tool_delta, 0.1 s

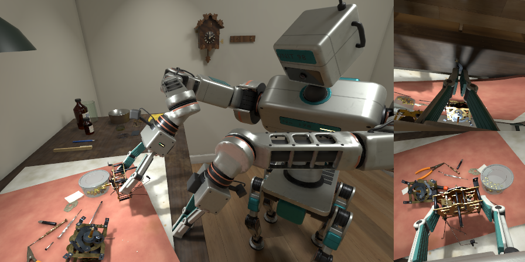R -212 355 474, -65 71 -27, -39 -1 92, 87. L -55 448 379, -53 84 -5, 7 -1 -100, 6. Camera 468, -1 41 91, 100 2 0

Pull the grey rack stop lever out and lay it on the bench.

R500500500500500500491 L501500501500500500494
